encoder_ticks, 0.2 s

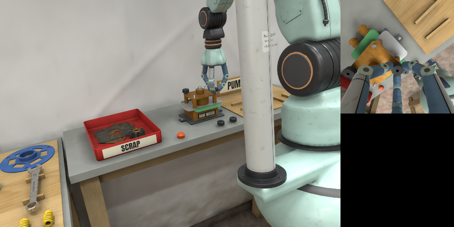R joints 0 12 120 0 41 163, 386 -1 112, -1 0 -100, -96 -29 1, 21, tips 0 -18 146, 16 10 146, -17 9 146. Torso joints 280. Base. Camera -411 515 408, 86 -35 -38, -41 -91 -9
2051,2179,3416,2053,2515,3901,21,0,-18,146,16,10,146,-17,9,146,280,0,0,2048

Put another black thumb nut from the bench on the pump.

2049,2181,3416,2049,2514,3656,28,0,-23,146,20,12,147,-21,11,146,280,0,0,2048
